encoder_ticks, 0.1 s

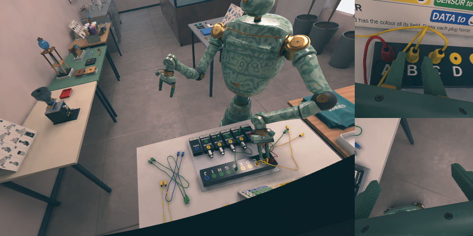R joints 38 4 9 101 122 148 111, 542 -309 308, 42 0 -91, 0 -100 0, 110. L joints 60 51 -108 103 44 -100 -19, 428 385 102, 48 56 -67, 75 -66 -2, 26. Torso joints 485. Base. Camera 1033 443 985, -40 -55 -73, -71 69 -13
2485,2090,2149,3193,3436,3728,3313,110,2732,2634,821,3223,2548,908,1829,26,485,0,0,2048

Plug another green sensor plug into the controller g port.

2484,2091,2147,3194,3435,3730,3313,110,2773,2732,837,3375,2609,913,1761,26,485,0,0,2048
